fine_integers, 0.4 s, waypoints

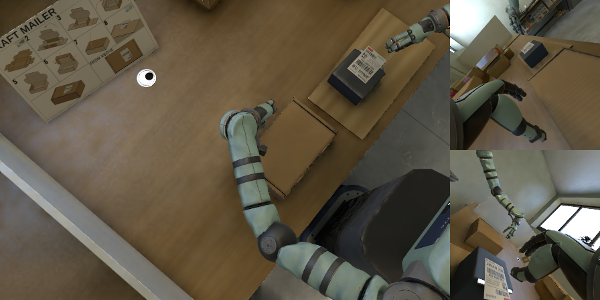R 411 -367 168, 30 59 -75, 36 66 66, 33, tips 13 18 104, 18 62 105, 4 64 105. L 565 27 126, -5 0 -100, -5 100 0, 70, tips 13 2 105, 17 -81 106, 3 -81 105. Base. Camera 417 379 1422, 13 -17 -98, -77 -64 0
41142,-36691,16781,6740,27205,10268,3279,1282,1778,10437,1761,6195,10501,369,6438,10489,56503,2696,12595,830,-30880,29,7038,1255,206,10463,1739,-8126,10552,331,-8059,10531,0,0,0

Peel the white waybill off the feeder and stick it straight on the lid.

41211,-40805,16039,5394,26881,11876,1595,1333,2599,10297,1760,5649,10410,370,5923,10439,56520,2693,12577,826,-30872,45,6997,1269,208,10466,1742,-8124,10554,333,-8053,10533,1,11,2
